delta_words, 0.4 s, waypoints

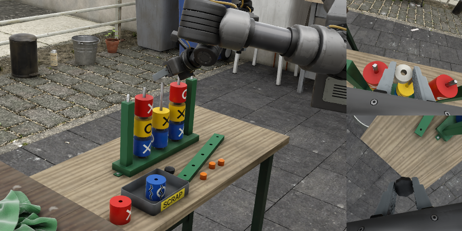R 276 455 1789, 0 100 0, -94 0 -35, 29. L -9 485 1488, -65 57 51, 62 0 79, 31. Base. Camera 783, 2 38 92, 100 -6 0

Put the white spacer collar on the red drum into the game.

R right 0 close 11 L right 8 down 1 away 34 tipaway 0 close 13 B500500500
